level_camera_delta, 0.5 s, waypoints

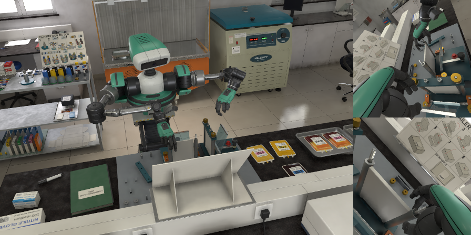R -80 1011 1350, 1 100 -5, 45 -5 -89, 42, tips 15 25 125, 25 95 126, 6 68 125, -10 40 64, -21 40 59. L 217 874 1462, 0 100 0, 74 0 67, 24, tips 15 -27 124, 23 -66 126, 7 -67 125, -10 -40 66, -22 -39 59. Base. Camera 1187, -2 52 85, 100 4 0

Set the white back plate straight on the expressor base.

R500497502499500500486t499501499i498474500m500500500r500501501l501500499 L500499501500500500501t499501500i500500500m500500500r500500500l500500499 B500500500
